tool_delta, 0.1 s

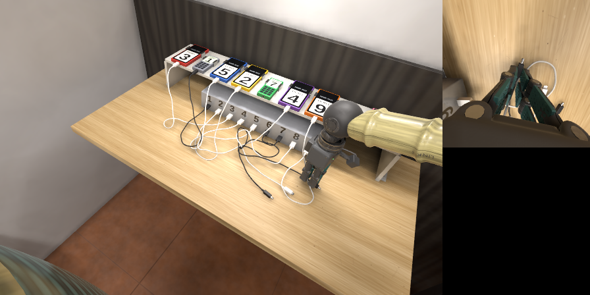R 304 594 442, 0 100 0, -75 0 -67, 9. Camera 1427, 4 73 68, 100 -6 0

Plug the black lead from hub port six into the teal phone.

R501499451500500486496
